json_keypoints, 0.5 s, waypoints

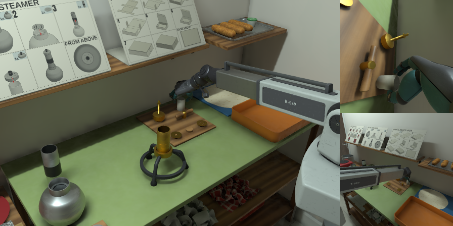R 823 -275 870, 31 -37 -87, 77 64 0, 50, tips 15 16 122, 24 80 123, 6 81 123, -9 31 77, -18 32 70. Base. Camera 21 998 1709, 48 -71 -52, -82 -58 3
{"arm": {"points": [786.1, -230.0, 974.9, 796.5, -297.2, 870.1, 850.0, -252.6, 870.0], "thumb": [15.3, 15.8, 121.5], "index": [23.7, 80.0, 122.9], "middle": [6.5, 80.9, 122.5], "ring": [-9.0, 31.1, 77.5], "little": [-18.5, 32.0, 69.7]}, "base": [0.0, 0.0, 0.000]}

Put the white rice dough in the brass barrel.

{"arm": {"points": [787.2, -231.6, 972.9, 798.8, -297.8, 868.1, 849.9, -255.3, 868.0], "thumb": [15.4, 18.2, 121.5], "index": [23.7, 76.7, 122.9], "middle": [6.5, 76.4, 123.2], "ring": [-8.7, 31.8, 77.8], "little": [-18.3, 32.2, 70.8]}, "base": [0.0, -0.1, 0.000]}
